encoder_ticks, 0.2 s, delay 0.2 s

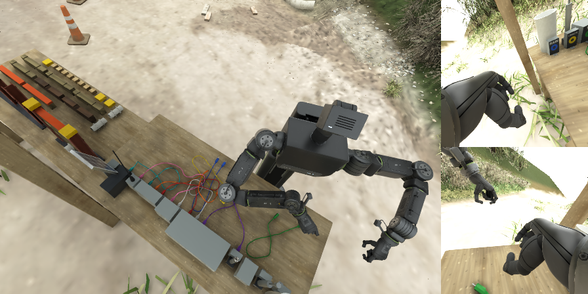R joints 46 23 -67 133 32 -70 65, 347 107 185, -12 47 -87, 81 56 19, 15, tips 14 20 91, 14 59 91, 5 36 63, -8 34 55, -18 33 50. L joints 107 105 -115 129 80 -47 26, 388 350 173, -2 -26 -97, -100 9 0, 15, tips 14 -20 90, 14 -59 91, 5 -36 62, -8 -34 55, -18 -33 50. Torso joints 752. Base. Camera 664 -350 1182, -53 -5 -85, -24 97 9
2573,2314,1283,3560,2413,1255,2783,15,14,20,91,14,59,91,5,36,63,-8,34,55,-18,33,50,3264,3247,743,3520,2960,1517,2341,15,14,-20,90,14,-59,91,5,-36,62,-8,-34,55,-18,-33,50,752,0,0,2048

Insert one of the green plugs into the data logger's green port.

2753,2397,1172,3524,2607,1289,2757,15,14,20,91,14,59,92,5,36,63,-9,34,55,-18,33,50,3264,3248,743,3520,2961,1517,2339,16,14,-19,90,14,-59,91,5,-36,62,-8,-34,54,-18,-33,50,752,0,0,2048
